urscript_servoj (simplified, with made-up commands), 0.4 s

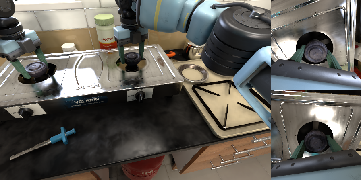R joints 134 4 -95 39 -80 97 -160, 673 -100 953, 0 -1 -100, 26 -97 1, 70. L joints 135 24 -98 49 100 -95 84, 680 259 948, 1 -1 -100, 86 -50 1, 70. Torso joints 328. Base. Head -12 45. Camera 219 -17 1231, 69 -15 -71, -21 -98 0
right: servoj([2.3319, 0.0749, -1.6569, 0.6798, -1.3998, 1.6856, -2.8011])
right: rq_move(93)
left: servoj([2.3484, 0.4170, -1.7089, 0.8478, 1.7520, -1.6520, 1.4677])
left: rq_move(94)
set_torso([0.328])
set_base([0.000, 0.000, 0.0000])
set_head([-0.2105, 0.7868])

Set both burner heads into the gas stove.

right: servoj([2.3296, 0.0768, -1.6569, 0.6847, -1.4012, 1.6822, -2.7974])
right: rq_move(128)
left: servoj([2.3468, 0.4235, -1.7084, 0.8603, 1.7502, -1.6485, 1.4742])
left: rq_move(127)
set_head([-0.2086, 0.7860])
